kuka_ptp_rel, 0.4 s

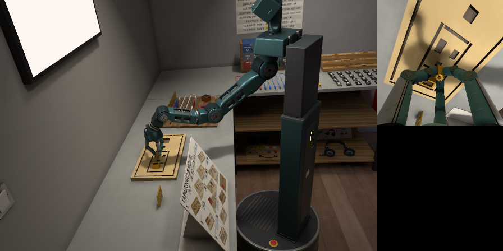R joints -53 50 60 -13 -74 -161, 459 470 72, -1 -2 -100, -83 -56 2, 14, tips 0 -15 151, 13 8 152, -14 8 152. Torso joints 605. Base. Camera -633 1379 992, 60 -64 -48, -77 -63 -11

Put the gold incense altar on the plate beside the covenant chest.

PTP_REL {A1 -0.24, A2 0.13, A3 -1.68, A4 -0.28, A5 1.43, A6 0.59}
GRIP(0.0)
SET_index({index_x -1.0, index_y 0.4, index_z -0.5})
